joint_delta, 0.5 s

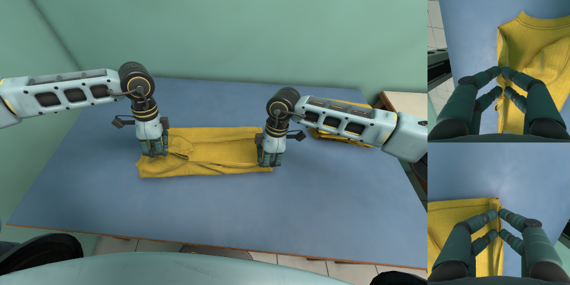R joints 77 38 -95 98 -91 87 52, 417 -139 58, -22 -3 -97, -97 -13 22, 0, tips 18 -9 131, 19 7 132, -19 7 129, -19 -9 128. L joints 91 56 -100 114 -81 87 64, 382 199 126, -23 -3 -97, 97 12 -23, 0, tips 19 11 131, 19 -4 132, -19 0 130, -19 16 130. Torso joints 702. Base. Head 6 56. Camera 124 7 590, 55 5 -83, 10 -100 0

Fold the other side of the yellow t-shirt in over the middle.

R493444502391525523447500t500531479i500456460m500464470r500537471 L469426501333499496408500t500469479i500544458m500538463r500458470
